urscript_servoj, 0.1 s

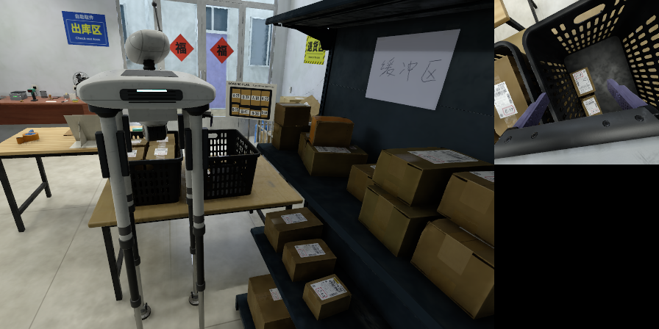R joints -12 109 86 104 88 89 -81, 668 -326 432, 30 -1 -95, -18 -98 -5, 110. Torso joints 676. Base. Camera -1131 7 901, 86 -33 -39, -34 -94 5
servoj([-0.2120, 1.8990, 1.5031, 1.8078, 1.5416, 1.5583, -1.4172])
rq_move(0)
set_torso([0.676])
set_base([0.000, 0.000, 0.0000])

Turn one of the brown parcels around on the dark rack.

servoj([-0.2428, 1.9201, 1.4219, 1.7939, 1.5331, 1.5306, -1.2524])
set_base([0.000, 0.000, -0.0001])
